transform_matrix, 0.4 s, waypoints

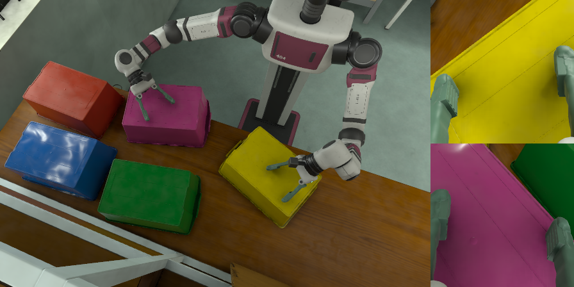R 448 -409 1055, 45 75 -49, 86 -51 0, 100. L 562 82 1054, 49 -54 -68, -74 -68 0, 100. Camera 819 -23 1953, -33 -15 -93, -36 93 -2
right matrix: 0.250 0.860 0.445 0.448 0.423 -0.511 0.749 -0.409 0.871 0.001 -0.491 1.055; gripper: 0.100
left matrix: 0.461 -0.737 0.495 0.562 -0.503 -0.676 -0.538 0.082 0.731 -0.001 -0.682 1.054; gripper: 0.100

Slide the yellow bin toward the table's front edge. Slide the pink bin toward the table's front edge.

right matrix: 0.248 0.866 0.435 0.423 0.432 -0.501 0.750 -0.409 0.867 0.002 -0.498 1.049
left matrix: 0.551 -0.609 0.570 0.509 -0.420 -0.793 -0.442 0.107 0.721 0.004 -0.693 1.049
